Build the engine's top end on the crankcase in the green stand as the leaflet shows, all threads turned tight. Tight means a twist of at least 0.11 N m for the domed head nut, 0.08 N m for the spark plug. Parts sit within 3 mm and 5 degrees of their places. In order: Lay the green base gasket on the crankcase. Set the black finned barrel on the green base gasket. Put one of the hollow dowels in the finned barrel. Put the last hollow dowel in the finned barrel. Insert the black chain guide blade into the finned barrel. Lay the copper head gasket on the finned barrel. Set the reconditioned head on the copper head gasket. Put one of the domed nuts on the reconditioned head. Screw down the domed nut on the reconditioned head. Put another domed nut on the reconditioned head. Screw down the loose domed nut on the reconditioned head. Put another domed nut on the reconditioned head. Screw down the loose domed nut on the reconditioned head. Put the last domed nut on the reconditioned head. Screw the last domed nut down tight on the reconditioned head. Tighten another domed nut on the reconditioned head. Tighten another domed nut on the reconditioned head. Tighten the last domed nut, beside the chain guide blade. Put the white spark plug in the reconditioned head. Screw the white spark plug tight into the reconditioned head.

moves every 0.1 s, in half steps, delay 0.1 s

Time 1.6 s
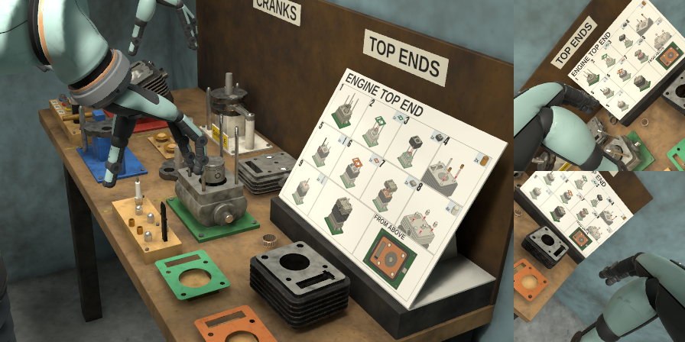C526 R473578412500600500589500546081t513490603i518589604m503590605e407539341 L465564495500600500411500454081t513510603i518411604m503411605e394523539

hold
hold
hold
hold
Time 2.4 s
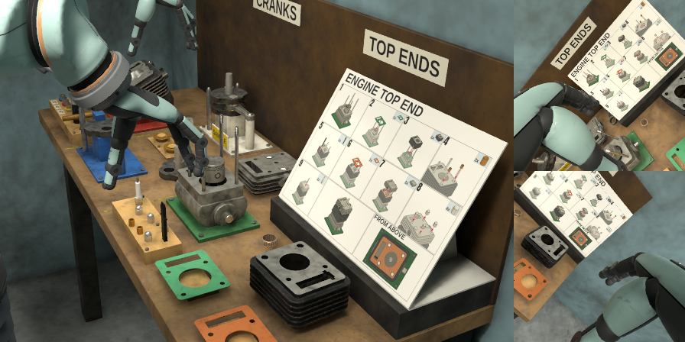C526 R473578410500600500589500546081t513490603i518589604m503590605e407539341 L465564493500600500411500454081t513510603i517411604m503418605e394523539

Li496500500m502539461
Lm502519467
hold
Lm500501494
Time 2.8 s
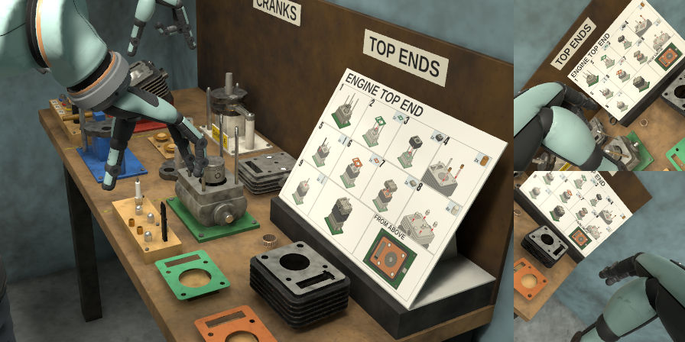C526 R473578410500600500589500546081t513490603i518589604m503590605e407539341 L465564493500600500411500454060t513510603i513412604m505463566e394523539

hold
L496502500t500499500i500499500
L494514501
L493530503t500497501i500502501
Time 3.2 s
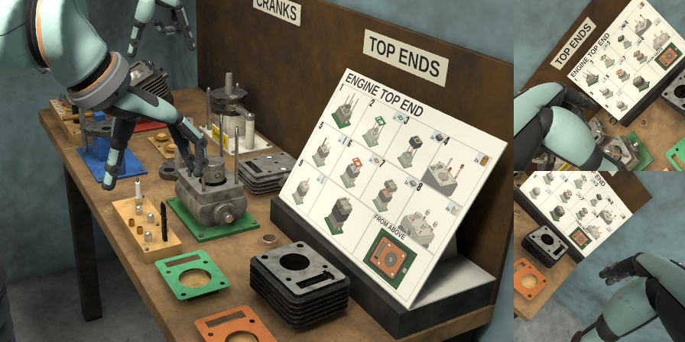C526 R473578410500600500589500546081t513490603i518589604m503590605e407539341 L465565493500600500411500454059t513510603i513412604m505463563e394523539

L493550503
L492566505t500495501i500503501
L492576505t500495501i500502501
L491580504t500486502i500511502m500500498
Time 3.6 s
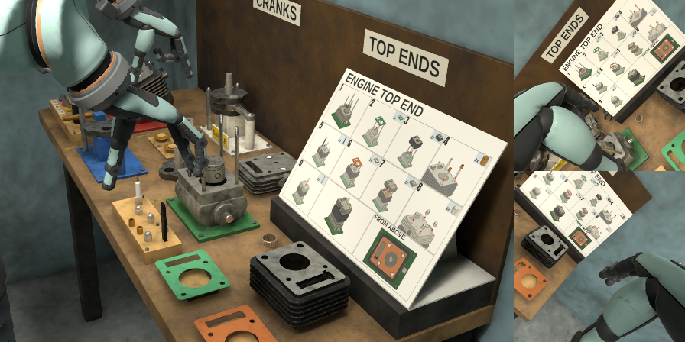C526 R473578410500600500589500546081t513490603i518589604m503590605e407539341 L464578494500600500411500454054t513506605i513415605m505463563e396526541

L491580504t500498499i500503500m500500499
L491580504t500498496i500502497
L491582504t500500494i500500495m500500501
L491582504t500498494i500503494
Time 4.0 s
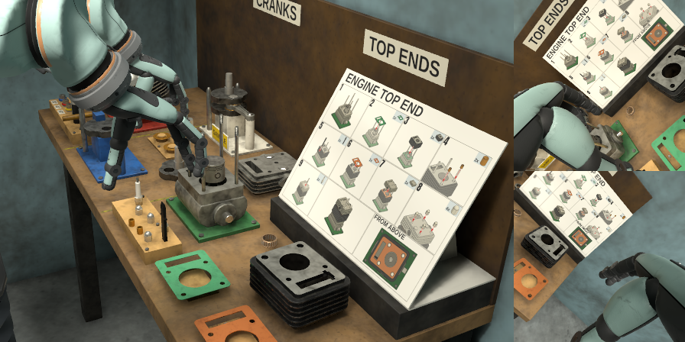C526 R473578410500600500589500546081t513490603i518589604m503590605e407539341 L463597494500600500411500454044t513499603i513421605m505463562e400533544

L490580505t500496494i500503494
L490580505t500495493i500504494
L491580504t500495493i500504494
L491580504t500496494i500504494
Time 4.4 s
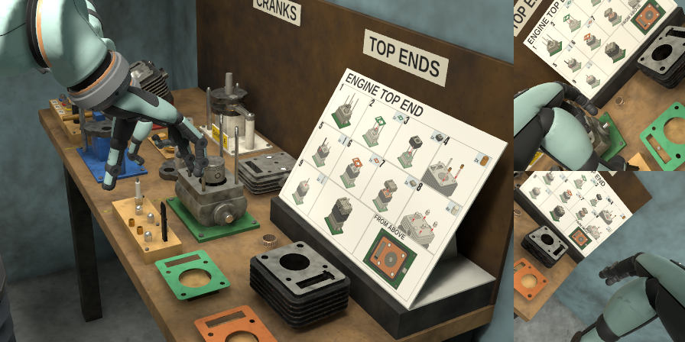C526 R473578410500600500589500546081t513490603i518589604m503590605e407539341 L462616495500600500411500454036t513494595i513427597m505463563e405542545

L491580504t500496497i500504496e522560502
L491582504t500495498i500504497
L492582505i500504499
L491580504t500494500i500505500
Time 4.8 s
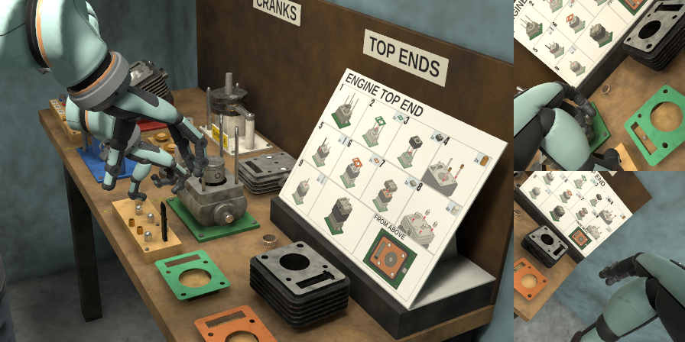C526 R473578410500600500589500546081t513490603i518589604m503590605e407539341 L460634496500600500411500454028t513488591i513432591m505463563e410555545

L491580504i500505500
L491574504i500505500
L493558503i501505500
L493542503i501505500
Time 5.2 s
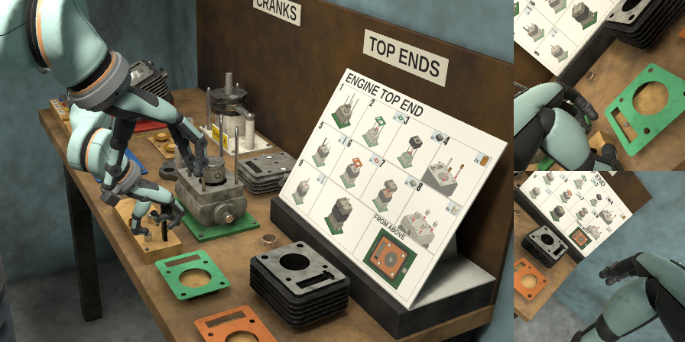C526 R473578410500600500589500546081t513490603i518589604m503590605e407539341 L459652496500600500411500454020t513484591i514438591m505463563e413568544

L494526501t500499500
L496514502t501497498i501505498m500500499
Lt501500500i500501500m500500499
L497498501t501498500i500501500
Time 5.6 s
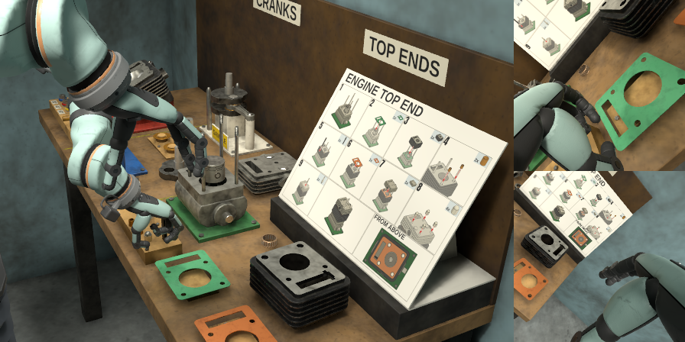C526 R473578410500600500589500546081t513490603i518589604m503590605e407539341 L459658497500600500411500454015t514481590i515443591m505463562e413574544

Lt501492498i501507498m500500499
Lt500497500i500499500m500500501
Lm500500501
hold
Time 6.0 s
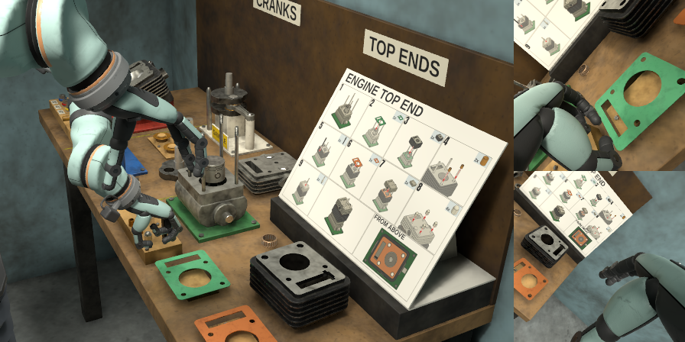C526 R473578410500600500589500546081t513490603i518589604m503590605e407539341 L459658496500600500411500454010t515477590i515445590m505463562e413574544

L496494502i499498501
Lt500501500
hold
hold
L498514499
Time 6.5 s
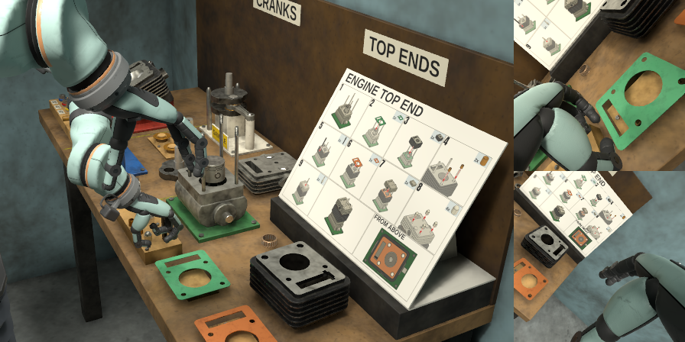C526 R473578410500600500589500546081t513490603i518589604m503590605e407539341 L458657497500600500411500454013t514479590i514442592m505463562e413573544

L498532499
L500540500
L500540500
L499534502e503526492
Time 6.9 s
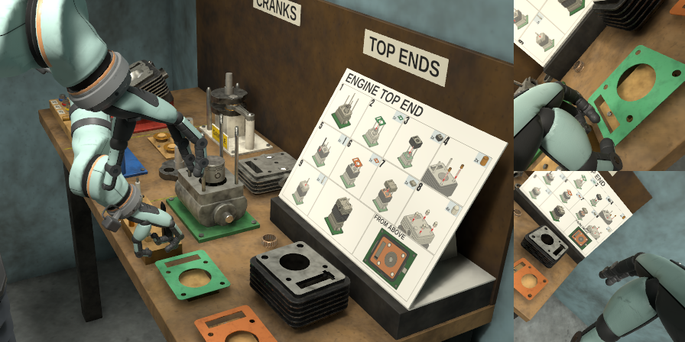C526 R473578410500600500589500546081t513490603i518589604m503590605e407539341 L459663496500600500411500454013t514479590i514442592m505463562e414579543

L497526501e503520492
L497514501e500512496
hold
hold
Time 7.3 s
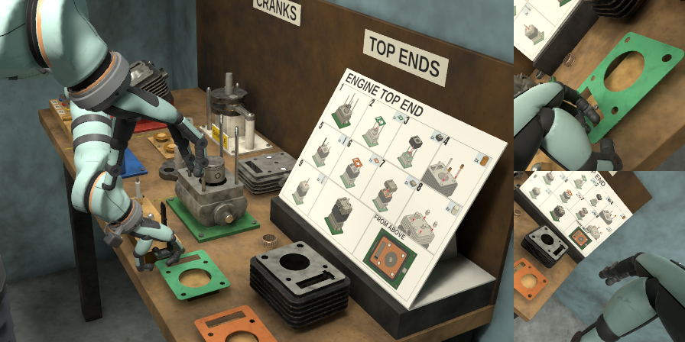C526 R473578410500600500589500546081t513490603i518589604m503590605e407539341 L459670496500600500411500454013t514479590i514442592m505463562e414583542

Lt500497500i500503500
Lt500495500i500505500
hold
Li500505500
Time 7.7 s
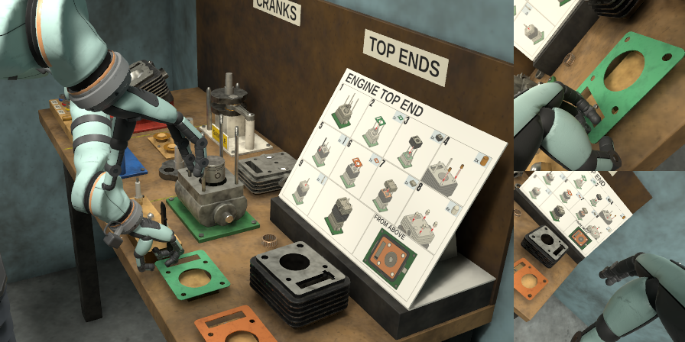C526 R473578410500600500589500546081t513490603i518589604m503590605e407539341 L459670496500600500411500454009t514476590i514445592m505463562e414583542

Li500505500
Lt500499500i501505500
Lt500502500i500501499
Lt500499499i500502498m500500499
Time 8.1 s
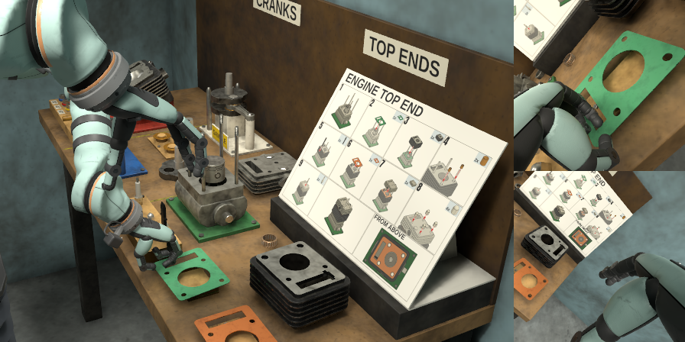C526 R473578410500600500589500546081t513490603i518589604m503590605e407539341 L459670496500600500411500454005t514474591i515450592m505463562e414583542

Li500503498m500500498
Lt501497499i501504499m500500497
Lm500500497
Lt501496499
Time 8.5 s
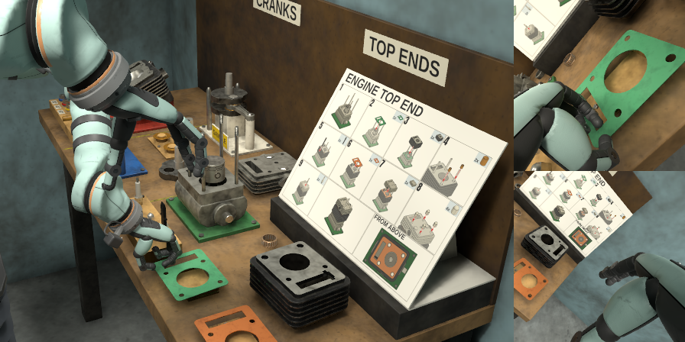C526 R473578410500600500589500546081t513490603i518589604m503590605e407539341 L459670496500600500411500454005t515475590i515451591m505463560e414583542

Li500504499m500500498
L497494501
L497478501
L497456501
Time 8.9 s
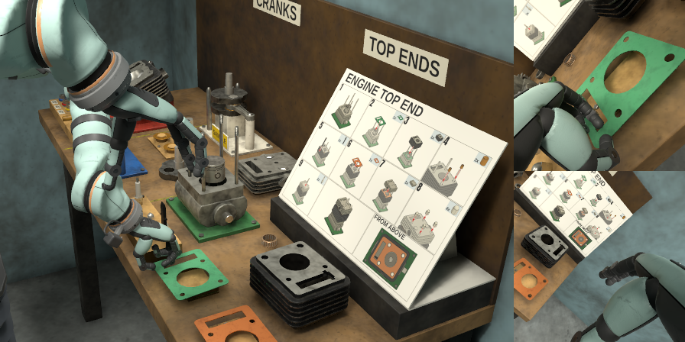C526 R473578410500600500589500546081t513490603i518589604m503590605e407539341 L459669497500600500411500454005t515475591i515451592m505463558e414583542

L497434501
L497420501
L497414501
L497414501e491434506
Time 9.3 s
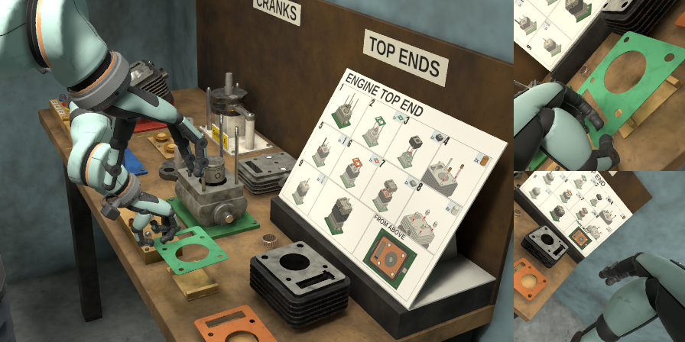C526 R473578410500600500589500546081t513490603i518589604m503590605e407539341 L459654497500600500411500454005t515475591i515451592m505463558e413573544

L498414503e488432504
L498414506
L499416513
L500416519
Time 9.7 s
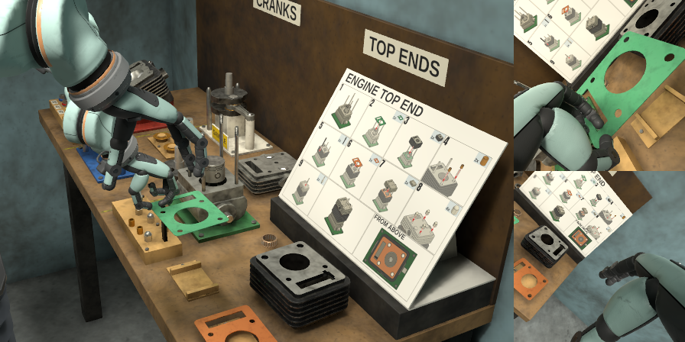C526 R473578410500600500589500546081t513490603i518589604m503590605e407538341 L459636498500600500411500454005t515475591i515451592m505463558e410558546

L501416522
L498420525
L500426538
L502436553
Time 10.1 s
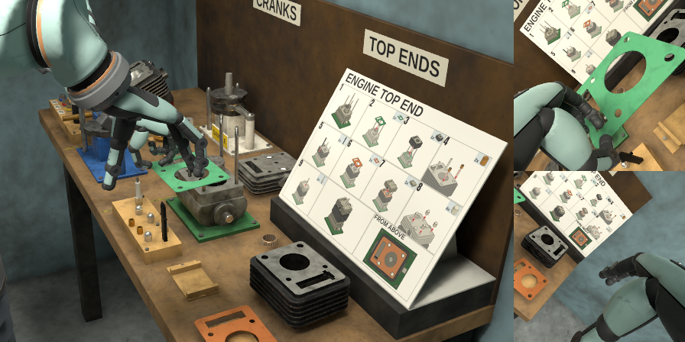C526 R473578410500600500589500546081t513490603i518589604m503590605e407538341 L459618503500600500411500454005t515475591i515451592m505463558e403547551

L502458568
L503478578
L504492583
L505498586
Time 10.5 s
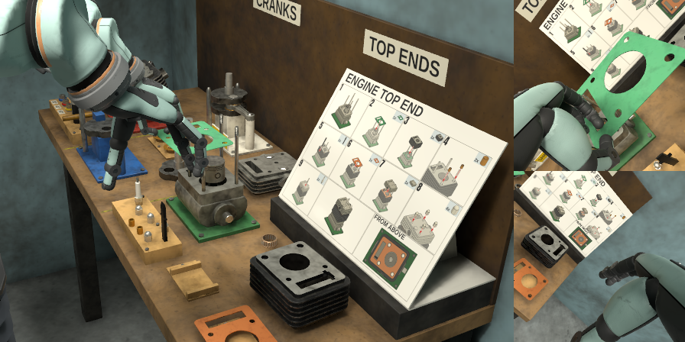C526 R473578410500600500589500546081t513490603i518589604m503590605e407538341 L460611518500600500411500454005t515475591i515451592m505463558e393544560

L503498585
L503498585
L504498583
L504496583
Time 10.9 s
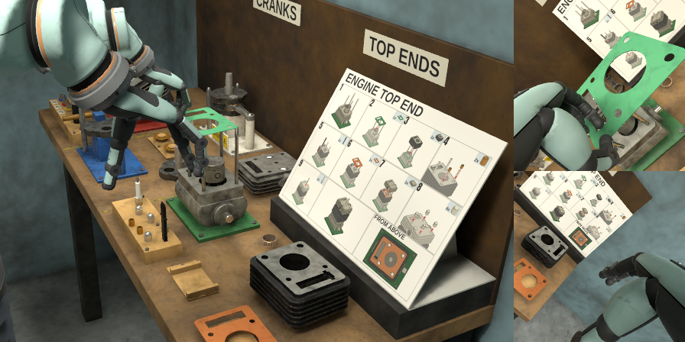C526 R473578410500600500589500546081t513490603i518589604m503590605e407538341 L462611537500600500411500454005t515475591i515451592m505463558e384548570

L503496585
L504498580
L502506560
L500512538
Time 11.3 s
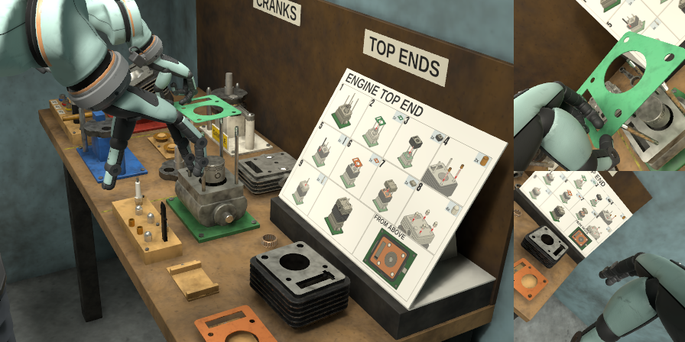C526 R473578410500600500589500546081t513490603i518589604m503590605e407538341 L463611555500600500411500454005t515475591i515451592m505463558e376552575

L500506519
hold
hold
hold
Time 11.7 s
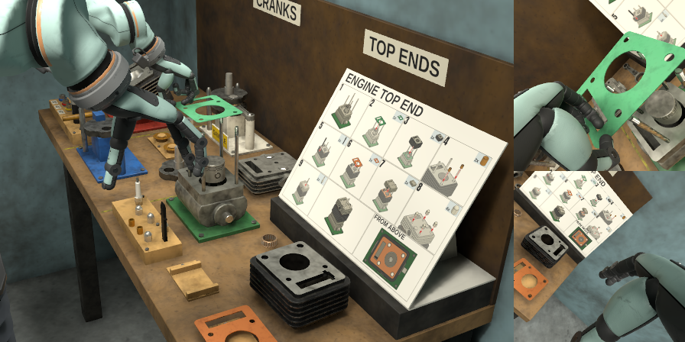C526 R473578410500600500589500546081t513490603i518589604m503590605e407538341 L463613559500600500411500454005t515475591i515451592m505463558e375554577

hold
hold
L497498498
hold
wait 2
